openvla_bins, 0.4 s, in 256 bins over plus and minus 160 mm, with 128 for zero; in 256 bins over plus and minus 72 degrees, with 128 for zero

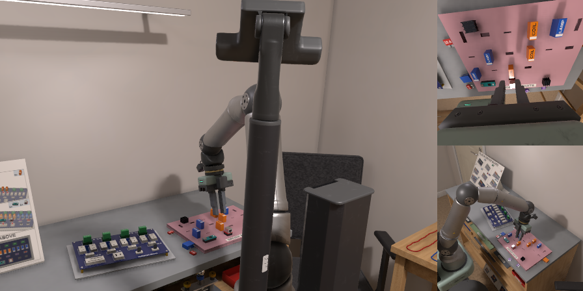R 2 215 1341, 13 99 3, 79 -11 61, 21. Base. Camera 625, 4 -97 -25

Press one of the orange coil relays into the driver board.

129 142 132 128 128 128 48 128 128 128
